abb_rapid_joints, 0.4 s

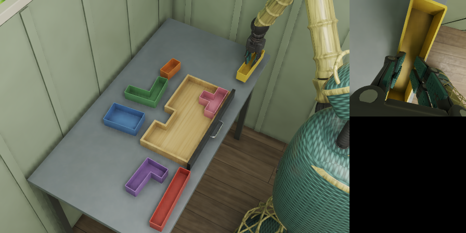R joints 149 31 -38 113 -3 -25 54, 483 -672 82, 0 0 -100, -99 15 0, 29. Torso joints 628. Camera 270 865 1553, 23 -56 -80, -91 -41 2
MoveAbsJ [149.2,30.7,-38.4,113.1,-3.3,-24.5,53.9], vmax, fine, tool0;
g_MoveTo 29.1;
Set_torso [628.2];

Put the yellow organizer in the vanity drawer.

MoveAbsJ [151.9,28.6,-39.7,113.4,-2.9,-27.5,53.6], vmax, fine, tool0;
g_MoveTo 30.2;
